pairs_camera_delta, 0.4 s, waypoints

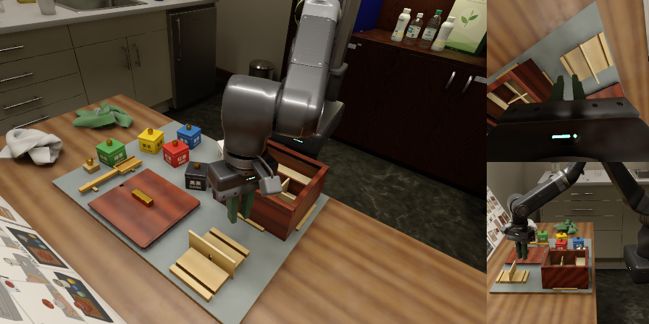R -9 96 547, -8 79 61, -87 24 -42, 16. Base. Camera 539, 8 -79 -61

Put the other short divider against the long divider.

position x=-35 y=+45 z=-20 rotation rx=+2.1 ry=-19.9 rz=-15.4 | base forward=+0 left=+0 turn_left=+0.0
